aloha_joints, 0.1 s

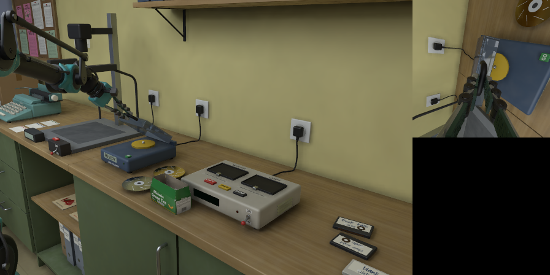R joints -86 20 107 -35 57 -38, 392 717 210, 52 51 -68, -48 -48 -73, 11. Camera 674 -673 555, 2 95 -30, 100 -2 0
[-1.495, 0.341, 1.865, -0.618, 0.987, -0.669, 0.10]

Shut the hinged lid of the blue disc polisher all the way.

[-1.519, 0.332, 1.974, -0.629, 0.995, -0.640, 0.07]
